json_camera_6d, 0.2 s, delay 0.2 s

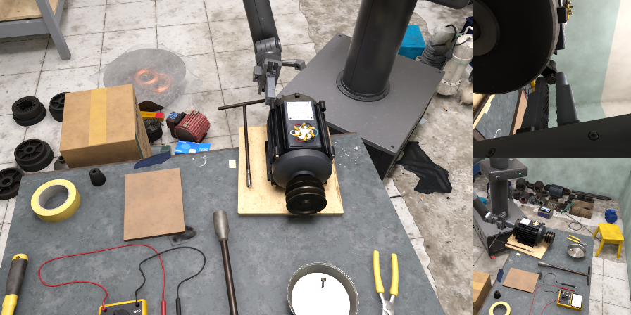R 90 -158 1038, -2 78 -62, 13 -62 -78, 11. Camera 871, -1 -62 -78
{"arm": {"position": [0.090, -0.158, 1.038], "rotation": [0.991, 0.101, 0.091, 0.134, -0.617, -0.776], "gripper": 0.011}}

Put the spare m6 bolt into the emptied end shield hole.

{"arm": {"position": [0.090, -0.156, 1.037], "rotation": [0.991, 0.099, 0.089, 0.131, -0.617, -0.776], "gripper": 0.026}}
